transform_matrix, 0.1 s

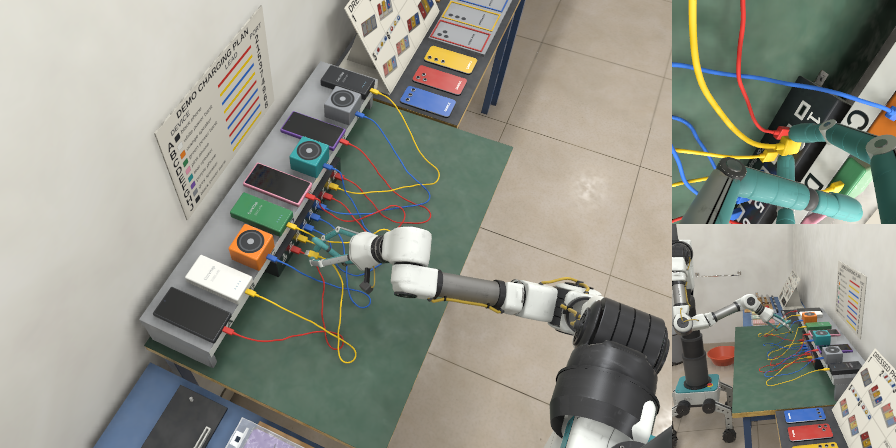R 619 -358 85, 75 1 -66, 66 1 75, 41, tips 0 53 154, 14 3 200, -10 8 200. Base. Camera 223 308 1385, 25 -49 -83, -90 -44 -1
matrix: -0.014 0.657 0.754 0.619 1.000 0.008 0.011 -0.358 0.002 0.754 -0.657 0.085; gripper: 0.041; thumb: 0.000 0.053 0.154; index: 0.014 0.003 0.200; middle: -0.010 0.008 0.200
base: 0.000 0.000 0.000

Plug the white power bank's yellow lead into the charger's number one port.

matrix: -0.013 0.655 0.756 0.632 1.000 0.008 0.010 -0.358 0.000 0.756 -0.655 0.070; gripper: 0.026; index: 0.004 0.002 0.198; middle: 0.000 0.006 0.197
